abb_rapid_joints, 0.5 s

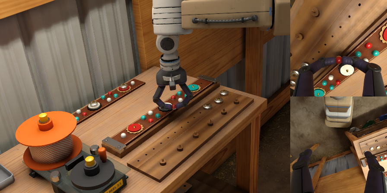R joints 136 -11 -99 91 -70 44 107, 284 16 303, 0 0 -100, 0 100 0, 126, tips 0 -74 146, 0 74 147. L joints 94 61 -112 89 -72 2 8, 371 466 53, 0 0 -100, 34 94 0, 11, tips 0 14 130, 0 -13 130. Torso joints 578. Base. Camera -618 887 717, 83 -28 -49, -37 -92 -11
T_ROB_R: MoveAbsJ [135.9,-10.8,-98.6,91.3,-69.5,43.9,106.8], vmax, fine, tool0;
T_ROB_R: g_MoveTo 126.1;
T_ROB_R: Set_thumb [0.0,-74.4,146.1];
T_ROB_R: Set_index [0.0,73.6,146.7];
T_ROB_L: MoveAbsJ [93.9,60.6,-111.7,88.8,-71.7,1.9,8.3], vmax, fine, tool0;
T_ROB_L: g_MoveTo 10.8;
T_ROB_L: Set_thumb [0.0,14.1,129.5];
T_ROB_L: Set_index [0.0,-13.3,130.0];
Set_torso [578.2];
Set_base [0.0,0.0,0.0];

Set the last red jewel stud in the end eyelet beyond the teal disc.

T_ROB_R: MoveAbsJ [135.9,-10.8,-98.5,91.3,-69.5,43.9,106.9], vmax, fine, tool0;
T_ROB_L: MoveAbsJ [90.9,38.5,-108.6,72.4,-72.7,5.7,14.7], vmax, fine, tool0;
T_ROB_L: g_MoveTo 0.0;
T_ROB_L: Set_thumb [0.0,8.5,126.9];
T_ROB_L: Set_index [0.0,-4.0,125.6];
